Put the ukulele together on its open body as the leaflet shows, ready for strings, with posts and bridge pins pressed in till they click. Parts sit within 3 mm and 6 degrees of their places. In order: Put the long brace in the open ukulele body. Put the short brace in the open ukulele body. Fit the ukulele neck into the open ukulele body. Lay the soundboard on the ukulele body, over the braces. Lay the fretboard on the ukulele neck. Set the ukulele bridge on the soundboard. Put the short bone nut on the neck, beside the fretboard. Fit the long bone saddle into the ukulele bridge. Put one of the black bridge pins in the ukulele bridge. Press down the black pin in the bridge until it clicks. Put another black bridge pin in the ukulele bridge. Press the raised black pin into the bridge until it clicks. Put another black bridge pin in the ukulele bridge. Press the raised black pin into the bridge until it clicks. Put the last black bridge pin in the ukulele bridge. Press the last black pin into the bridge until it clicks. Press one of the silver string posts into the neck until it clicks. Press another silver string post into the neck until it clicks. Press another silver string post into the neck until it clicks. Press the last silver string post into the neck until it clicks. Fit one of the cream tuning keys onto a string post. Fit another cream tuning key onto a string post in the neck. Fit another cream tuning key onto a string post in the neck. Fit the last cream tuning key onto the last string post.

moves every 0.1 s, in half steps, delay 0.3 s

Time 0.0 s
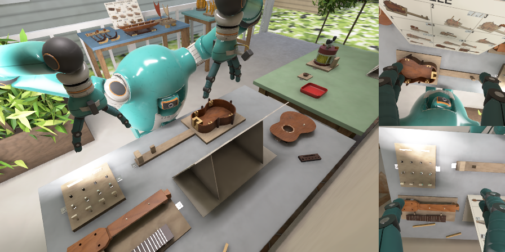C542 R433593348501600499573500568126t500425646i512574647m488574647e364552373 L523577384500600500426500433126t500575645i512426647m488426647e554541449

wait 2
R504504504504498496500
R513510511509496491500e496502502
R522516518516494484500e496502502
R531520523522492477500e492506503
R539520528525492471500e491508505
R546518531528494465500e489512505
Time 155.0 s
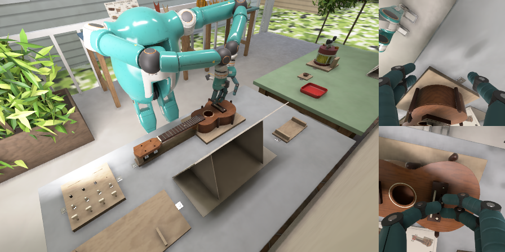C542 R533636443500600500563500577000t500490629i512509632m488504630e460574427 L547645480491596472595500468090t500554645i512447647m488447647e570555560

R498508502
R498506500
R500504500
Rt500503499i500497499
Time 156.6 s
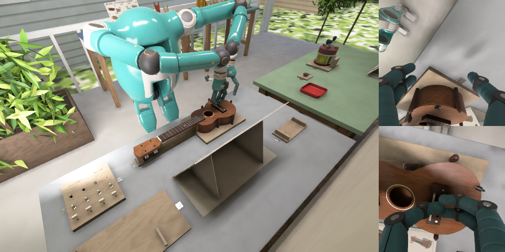C542 R533638444501600499563500578000t500494628i512504630m488504630e460575426 L547645480491596472595500468090t500554645i512447647m488447647e570555560

R500484500
R500472500500502500500e500478498
R500476502500512500500t500498500i500502500m500502500e500480498
R500488504500524500500t500494500i500507500m500507500
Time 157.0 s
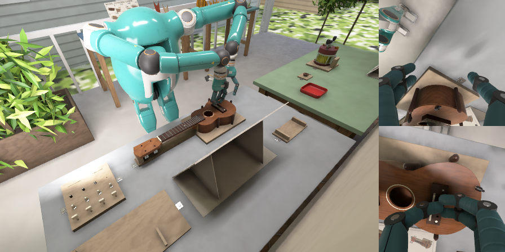C542 R533638444501600499563500578000t500494629i512504630m488504630e460575426 L547645480491596472595500468090t500554645i512447647m488447647e570555560

R498496504502538502500t500492501i500510500m500510500 L500502500
R500498504500552500500i500508501
R500502502500562500500
R500500500502566500500
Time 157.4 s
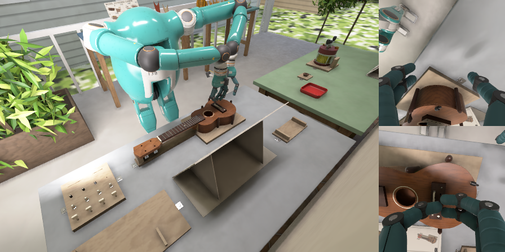C542 R533633444501600499572500569000t500490629i512507630m488507630e460572426 L547646480491596473595500468090t500554645i512447647m488447647e570555560

R502498496502568502500i500501500
R501496494500568502500e502494502
R502496496500568500500
R503494494500566500500
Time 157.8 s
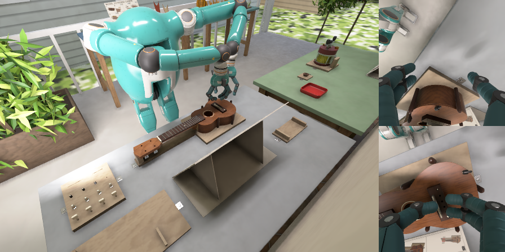C542 R533633444501600500596499529011t500485630i512513631m488514630e460573426 L547645480491596472595500468090t500554645i512447647m488447647e570555560

R504494496500566502500
R506494497500568502500
R506496501500568502500
R505498506500568502500
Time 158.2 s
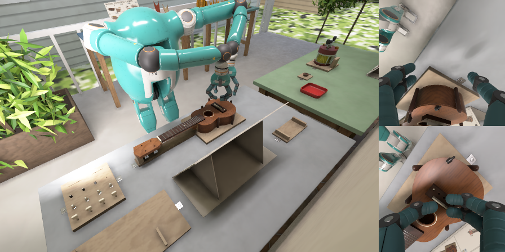C542 R533632443500600501598500478012t500485630i512514631m488514630e460572426 L547645480491596472595500468090t500554645i512447647m488447647e570555560

R506498513500568500500e507496509
R508500517500568500500e508494513
R508504521500566502500e510500517
R507510527500566502500
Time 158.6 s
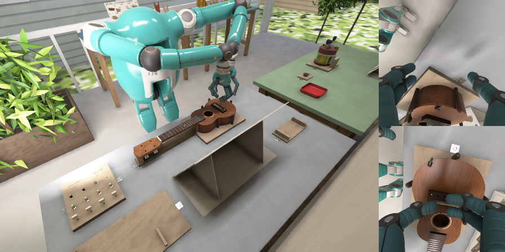C542 R534631444499600501573502432012t500485630i512514631m488514630e461573428 L547645480491596472595500468090t500554645i512447647m488447647e570555560

R508512535500566502500
R509512539498562502500
R506514538498554502500
R506512534500542502500
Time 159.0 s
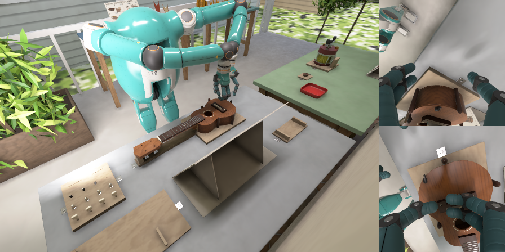C542 R536633449499600502531502405012t500485630i512514631m488514630e463573432 L547646480491596473595500468090t500554645i512447647m488447647e570555560

R505512526500530500500
R504510518500518500500
R501506510500508500500
hold
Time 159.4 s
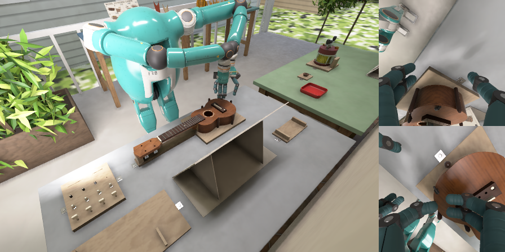C542 R538635457498600502494502400012t500485630i512514631m488514630e466575437 L547645480491596472595500468090t500554645i512447647m488447647e570555560

hold
hold
R500512500500502500500
R502524500
R502526500
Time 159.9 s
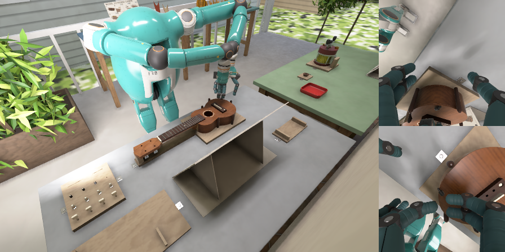C542 R538637459499600502488502401012t500485630i512514631m488514630e466576439 L547645480491596472595500468090t500554645i512447647m488447647e570555560

R500520500
R500516500
R500512500
R500508500
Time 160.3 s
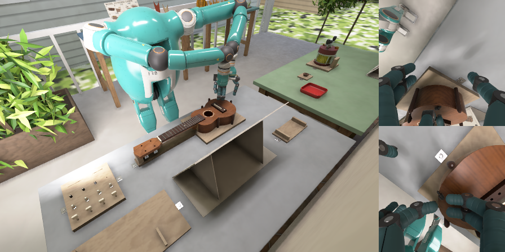C542 R538640459499600502487502401012t500485630i512514631m488514630e466578440 L547645480491596472595500468090t500554645i512447647m488447647e570555560

hold
hold
Rt500505500i500496500m500496500
Ri500495500
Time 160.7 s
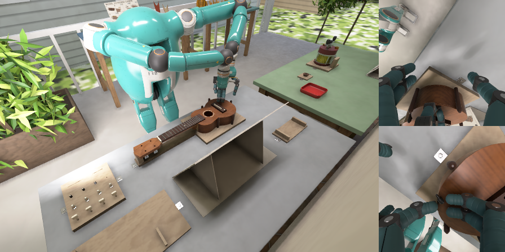C542 R538643459499600502487502401012t500485630i512514631m488514630e466579440 L547645480491596472595500468090t500554645i512447647m488447647e570555560

Rt500505500i500495500m500495500
Rt500504500i500495500m500495500
Rt500504500i500495500m500495500
Rt500499500i500500499m500495501
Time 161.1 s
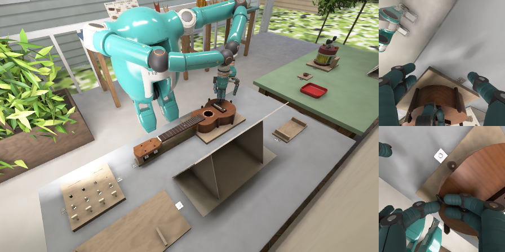C542 R538643459499600502487502401005t500489630i512510631m488511630e466580440 L547645480491596472595500468090t500554645i512447647m488447647e570555560

Rt500500498i500498498m500500499
Rt500502497i500497498m500500499
hold
Rt500503498
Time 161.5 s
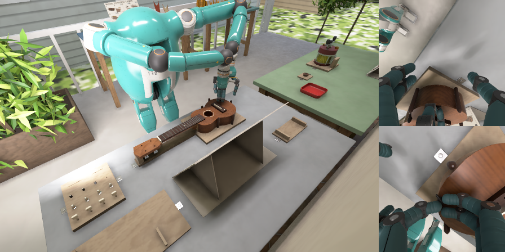C542 R538643459499600502487502401000t500491630i512509631m488505631e466579440 L547645480491596472595500468090t500554645i512447647m488447647e570555560

hold
hold
R500488500
R498476498500500498500e496482486
R489468489500494496500e488480465
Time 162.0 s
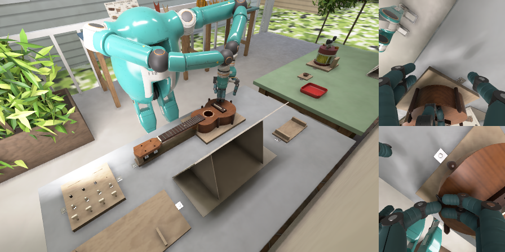C542 R538643459499600502487502401000t500491629i512509631m488506630e466580440 L547645480491596472595500468090t500554645i512447647m488447647e570555560

R475464475499484494500
R455466459497468490500
R437468445492454485500
R422476433490446483500
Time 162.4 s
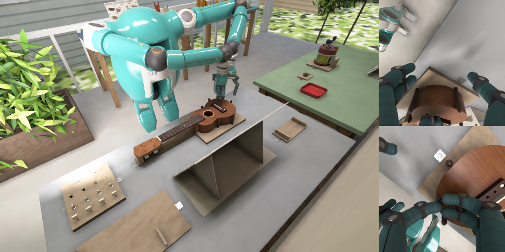C542 R536638457501600502491502400000t500491629i512509631m488506630e465577436 L547646480491596472595500468090t500554645i512447647m488447647e570555560

R413482425490442483500e398490399
R413488423486442483500e389488410
R413492423484444484500e384490423
R411498424484446486500e378492434
